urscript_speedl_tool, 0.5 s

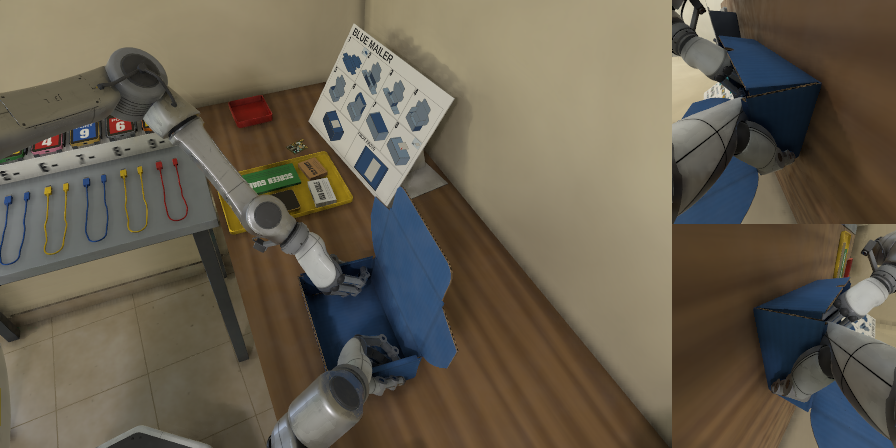R 94 770 350, 77 61 17, -38 24 89, 5, tips 15 31 136, 25 54 133, 6 51 125, -12 45 118. L 35 764 556, 72 58 38, -33 -20 92, 4, tips 17 -41 134, 25 -62 133, 5 -59 132, -14 -55 124. Base. Camera 795, 0 74 68, 100 1 0

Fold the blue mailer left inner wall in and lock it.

speedl(in_tool([-0.019, -0.018, -0.002, 0.19, 0.07, 0.22]), a=5) # right
rq_move(255) # right
set_thumb([0.000, 0.000, 0.000]) # right
set_index([0.000, 0.000, 0.000]) # right
set_middle([0.000, 0.000, 0.000]) # right
set_ring([0.000, 0.000, 0.000]) # right
speedl(in_tool([0.009, -0.005, 0.006, 0.00, 0.00, 0.00]), a=5) # left
rq_move(255) # left
set_thumb([0.000, 0.000, 0.000]) # left
set_index([0.000, 0.000, 0.000]) # left
set_middle([0.000, 0.000, 0.000]) # left
set_ring([0.000, 0.000, 0.000]) # left
set_base([0.000, 0.000, 0.000])
